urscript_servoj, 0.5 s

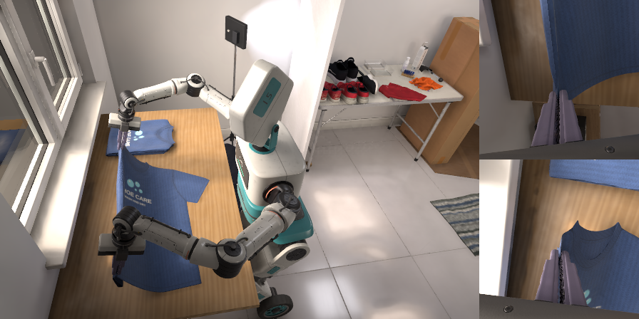R joints 120 41 -120 68 -73 74 -68, 633 -338 960, 31 0 -95, -95 -1 -31, 4. L joints 107 40 -94 72 91 -85 -57, 626 287 960, 30 1 -95, -95 -1 -30, 3. Torso joints 257. Base. Camera 402 874 1951, -20 -71 -68, -97 23 5
servoj([2.0962, 0.7086, -2.0939, 1.1840, -1.2664, 1.2870, -1.1879]) # right
rq_move(247) # right
servoj([1.8614, 0.7051, -1.6469, 1.2633, 1.5798, -1.4884, -1.0035]) # left
rq_move(248) # left
set_torso([0.257])
set_base([0.000, 0.000, 0.0000])

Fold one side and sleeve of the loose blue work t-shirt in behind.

servoj([2.2136, 0.7500, -2.0951, 1.2606, -1.3281, 1.1987, -1.1386]) # right
rq_move(253) # right
servoj([1.9596, 0.7428, -1.6366, 1.3440, 1.5102, -1.4226, -0.9560]) # left
rq_move(254) # left
